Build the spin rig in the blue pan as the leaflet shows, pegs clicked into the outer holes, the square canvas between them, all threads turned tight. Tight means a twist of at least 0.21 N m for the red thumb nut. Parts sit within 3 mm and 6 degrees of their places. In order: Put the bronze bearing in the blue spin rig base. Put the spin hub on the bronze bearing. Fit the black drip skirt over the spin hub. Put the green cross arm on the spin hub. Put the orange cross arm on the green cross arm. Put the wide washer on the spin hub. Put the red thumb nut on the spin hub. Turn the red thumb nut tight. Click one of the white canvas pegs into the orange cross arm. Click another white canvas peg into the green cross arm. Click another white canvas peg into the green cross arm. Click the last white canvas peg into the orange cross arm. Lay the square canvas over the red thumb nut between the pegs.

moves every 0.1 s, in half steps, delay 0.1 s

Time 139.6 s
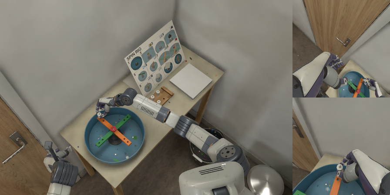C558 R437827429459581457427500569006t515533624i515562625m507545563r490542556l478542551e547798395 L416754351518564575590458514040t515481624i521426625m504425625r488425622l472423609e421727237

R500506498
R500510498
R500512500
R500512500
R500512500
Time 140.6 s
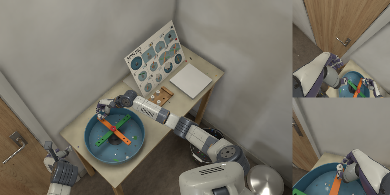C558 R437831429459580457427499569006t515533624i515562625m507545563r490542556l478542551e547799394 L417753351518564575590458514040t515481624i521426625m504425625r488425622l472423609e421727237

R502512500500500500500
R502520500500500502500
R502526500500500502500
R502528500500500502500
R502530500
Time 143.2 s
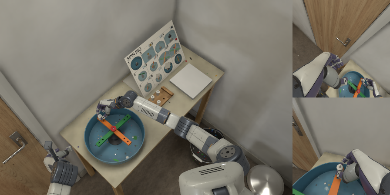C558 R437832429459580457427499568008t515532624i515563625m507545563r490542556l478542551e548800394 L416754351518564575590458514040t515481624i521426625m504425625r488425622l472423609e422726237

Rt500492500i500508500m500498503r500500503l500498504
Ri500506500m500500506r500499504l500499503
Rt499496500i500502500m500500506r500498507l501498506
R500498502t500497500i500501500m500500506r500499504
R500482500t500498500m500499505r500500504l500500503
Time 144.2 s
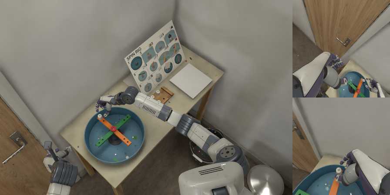C558 R440822430458581458428499570021t515522624i515572625m507543574r490541565l478539559e551798397 L416754351518564575590458514040t515481624i521426625m504425625r488425622l472423609e422726237

R595480536500510500500
R599494537498510500500
R599502537498510500500
R599508537500510500500
R599512535500510500500
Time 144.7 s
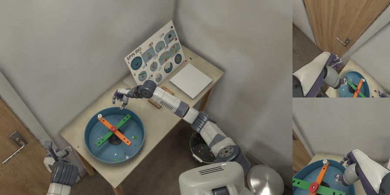C558 R463817439455581462435500576021t515522624i515572625m507543575r490540566l478539559e572801401 L417754351518564575590458514040t515481624i521426625m504425625r488425622l472423609e422726237

R600516537498510500500
R597520537498510500500
R597524537500510500500
R595528534500510500500
R595530534500510500500e576488487
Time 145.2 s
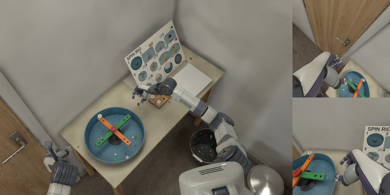C558 R489821448451580466443500582021t515522624i515572625m507543575r490540566l478539559e594802399 L416754351518564575590458514040t515481624i521426625m504425625r488425622l472423609e422726237

R593536534500510500500
R589540533498510500500
R587550533498510500500
R579556531500510500500
R563560523500508500500
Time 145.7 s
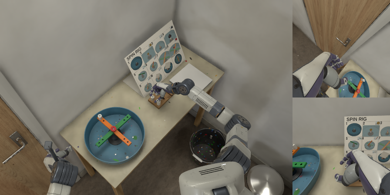C558 R513831457448580470451500587021t515522624i515572625m507543575r490540566l478539559e611799395 L417754351518564575590458514040t515481624i521426625m504425625r488425622l472423609e422726237

R542554515500506500500
R521540506
R506522501
R500508500
hold
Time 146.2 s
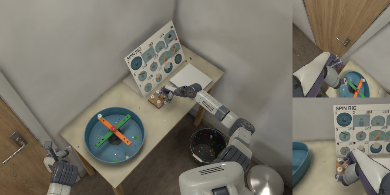C558 R523843461447580473455500589021t515522624i515572625m507543575r490540566l478539559e614801391 L416754351518564575590458514040t515481624i521426625m504425625r488425622l472423609e422726237

hold
R488514510
R480528518
R483536515
R492538509t500504500i500496500
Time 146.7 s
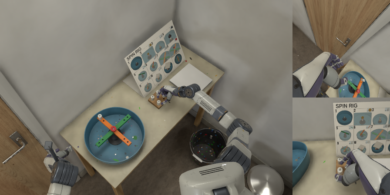C558 R521846463447580473454500589021t515522624i515572625m507543575r490540566l478539559e611803392 L417753351518564575590458514040t515481624i521426625m504425625r488425622l472423609e422726237

R498536502
R500532500t500504500i500496500
R502520500t500503500i500496500
R500508500t500503500i500496500
Rt500503500i500496500
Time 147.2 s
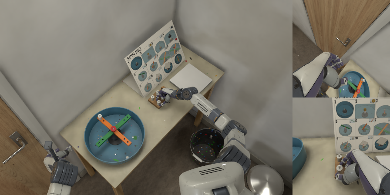C558 R520854464447580472454500589015t515526624i515568625m507543575r490540566l478539559e606806391 L417753351518564575590458514040t515481624i521426625m504425625r488425622l472423609e422726237

Rt500503500i500496500
Rt500503500i500496500
Rt499504500i500495500
Rt500505499i501494499
Rt501519493i503480492m500500497r500501498l501500499
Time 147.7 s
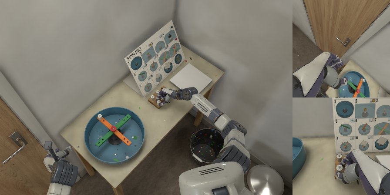C558 R520854464447580473454500589009t515529624i515563626m507543575r490540566l478539559e606806391 L416754351518564575590458514040t515481624i521426625m504425625r488425622l472423609e422726237

R500498500t504532486i506469484r500500497l501500497
R500482500t504536483i507465481m500500497
R500462500t504537482m500500497r500500497
R496446497m500500497r500500497l500500498
R490438490500498500500m500500497l500500498
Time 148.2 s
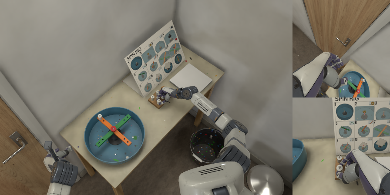C558 R520851464447580473455500589006t515531624i516560625m507543571r490540563l479540556e608805391 L416754351518564575590458514040t515481624i521426625m504425625r488425622l472423609e422726237

R472432476500496500500t505536483m500500497r500500497l500501498
R455430462500492500500
R439434448500490500500m500500497r500501497l500501498
R431440441500490500500
R427450438500490500500m500500497l500501498
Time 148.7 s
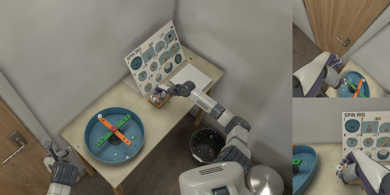C558 R511833456448580471451500587006t515531624i516561625m507544567r490540559l479541553e610801394 L417754351518564575590458514040t515481624i521426625m504425625r488425622l472423609e422726237

R424456435500490500500r500501499
R424462435500490500500
R422464435500490500500m500501498r499501499
R422468435500490500500
R420472432498490502500
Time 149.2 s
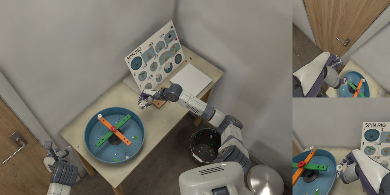C558 R491822439451581467443500582006t515531624i516561625m507544564r490542557l478542552e600803396 L416754351518564575590458514040t515481624i521426625m504425625r488425622l472423609e422726237

R419474430498490502500r500501499l500500499
R420478432500492500500
R419480430502490500500
R419484430500490500500
R418490432500490500500
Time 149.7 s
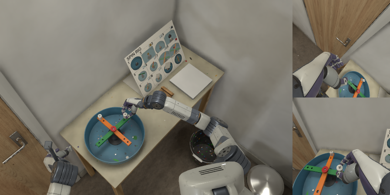C558 R470816421454580462436500577006t515531624i516561625m507545562r490543556l478542551e583806396 L416754351518564575590458514040t515481624i521426625m504425625r488425622l472423609e422726237

R418494432500492500500
R421500430500492500500
R421506430500492500500
R422520433500490500500
R431532441502492500500
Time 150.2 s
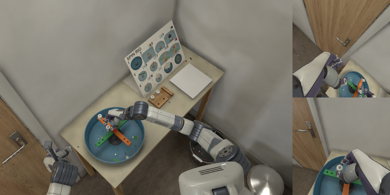C558 R449815402458580458430500572006t515531624i516561625m507545562r490543556l478542551e563808392 L416754351518564575590458514040t515481624i521426625m504425625r488425622l472423609e422726237

R451546459502494500500
R472550476500498500500
R489542492
R496524497t506536482
R500510500
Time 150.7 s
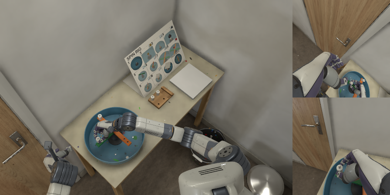C558 R438825392460581457427500568006t515531624i516561625m507545562r490543556l478542551e554811386 L416754351518564575590458514040t515481624i521426625m504425625r488425622l472423609e422726237

hold
hold
hold
R500502500
R500506498
R500510498
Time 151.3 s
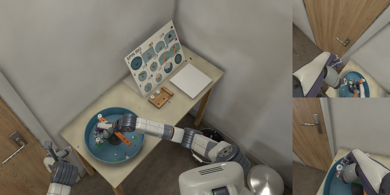C558 R438827392460581457427500569006t516531624i516561625m507545562r490543556l478542551e554812385 L416754351518564575590458514040t515481624i521426625m504425625r488425622l472423609e422726237

R500512500
R500512500
R500512500
R500512500502500500500
R500512498
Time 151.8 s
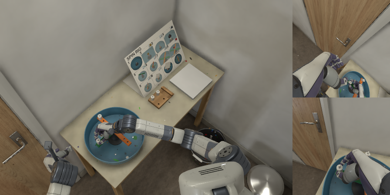C558 R438830392460581457427500568006t516531624i516561625m507545562r490543556l478542551e555812385 L416754351518564575590458514040t515481624i521426625m504425625r488425622l472423609e422726237

R500508498502500500500
hold
hold
R500510500502500500500e505500503
R500518498506500501500e508502500
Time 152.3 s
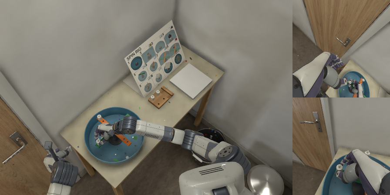C558 R438831392459581458427499568006t518531624i516561625m507545562r490543556l478542551e555813384 L417754351518564575590458514040t515481624i521426625m504425625r488425622l472423609e422726237

R502522498507500504500
R501524496507500504500t500535483
R501528496
R501528496502500498500
R500528498
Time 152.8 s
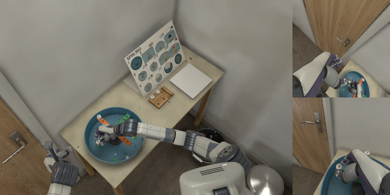C558 R438833391456582462427492568006t521532623i516561625m507545562r490543556l478542551e557814383 L417753350518564575590458514040t515481624i521426625m504425625r488425622l472423609e422726237

R500518500
R500504502495500495500
R499488504489500492500t497535484i507465481
R499478506489500492500
R499474504491500496500
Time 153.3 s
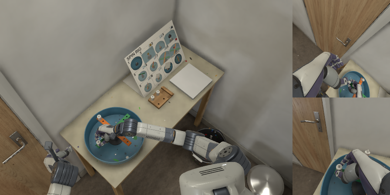C558 R438833392458582460427496568006t519531624i516560625m507545562r490543556l478542551e556813384 L417754351518564575590458514040t515481624i521426625m504425625r488425622l472423609e422726237

R500480502
hold
hold
hold
Rt504537483
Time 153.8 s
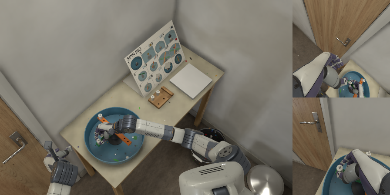C558 R438830392460581457427500569007t514531624i516560625m507545562r490543556l478542551e555812385 L416753351518564575590458514040t515481624i521426625m504425625r488425622l472423609e422726237

hold
R500508498504500501500
R501526494509500504500
R501528494
R502514498t504535484i507467482
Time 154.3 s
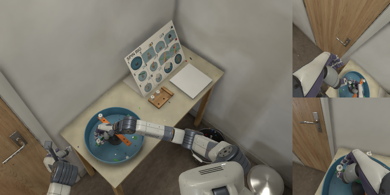C558 R438832392458581460427497568006t514531624i516560625m507545562r490543556l478542551e556813384 L416753351518564575590458514040t515481624i521426625m504425625r488425622l472423609e422726237

R501500504496500497500t501518494i503483493
R501492506495500497500t499500500i500501500
R501490506495500497500t500498500i500502500
R502492502t500496500i500504500
Rt500493500i500507500m500499503r500499502l500499502
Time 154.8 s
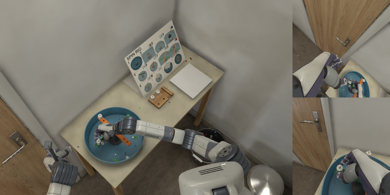C558 R438831392459581458427499568010t514529624i516563625m507545562r490543556l478542551e556813385 L416754351518564575590458514040t515481624i521426625m504425625r488425622l472423609e422726237

Ri499507500m500499506r500499504l500499503
Rt500498500i499502500r500497505l501498506
R500488500t501497500i500503500m499500506r500499506l501500504
R500470500t501498500i500502500m499500506l501500502
R507452508500502500500m500500502r500500504l500500502
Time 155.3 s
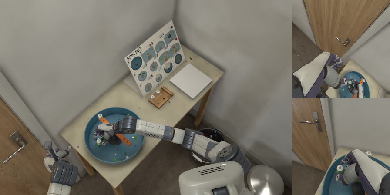C558 R438830392459581458427499568018t514524624i515569625m507543569r490540561l478540556e555812385 L416754351518564575590458514040t515481624i521426625m504425625r488425622l472423609e422726237

R517442516500504500500m500500502r500500502
R536442534500506500500m500500502r500500502
R554448554500510500500l500500502
R569464570498512500500r500500501
R576476577498512500500r500500501e567488532
